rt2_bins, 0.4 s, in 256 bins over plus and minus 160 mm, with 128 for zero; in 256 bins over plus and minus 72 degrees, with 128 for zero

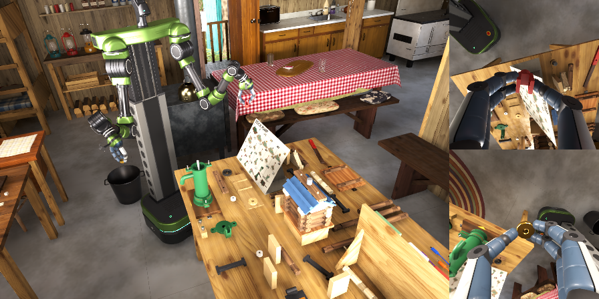R 433 -458 299, 6 10 -99, -97 -21 -8, 21, tips 0 -18 145, 12 22 146, -12 17 147. L 522 374 369, 0 1 -100, 67 74 1, 18, tips 0 18 144, 12 -17 145, -12 -17 145. Base. Camera 1853 -910 1190, -66 53 -54, 66 75 -7

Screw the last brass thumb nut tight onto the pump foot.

0 128 127 128 128 128 128 242 128 128 128 128 128 128 128 128 128 128 127 129 128 128 128 247 128 128 128 128 128 128 128 128 128 120 85 140
